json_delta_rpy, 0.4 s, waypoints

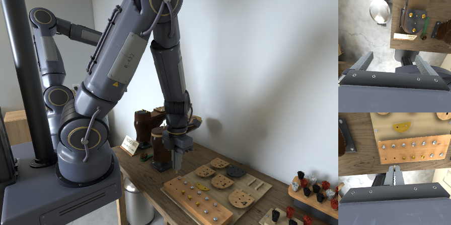R 330 -252 122, 0 0 -100, -1 -100 0, 4. L 363 257 341, 0 0 -100, 0 -100 0, 110. Base. Camera -43 -671 473, 61 75 -27, 78 -63 0

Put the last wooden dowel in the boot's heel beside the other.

{"right": {"position": {"x": 11.2, "y": 29.1, "z": 89.5}, "rotation": {"roll": 0.1, "pitch": 0.2, "yaw": 0.0}, "grip": 0.00}, "left": {"position": {"x": 0.0, "y": 0.0, "z": 0.1}}, "base": {"forward": -0.2, "left": -0.1, "turn_left": 0.0}}
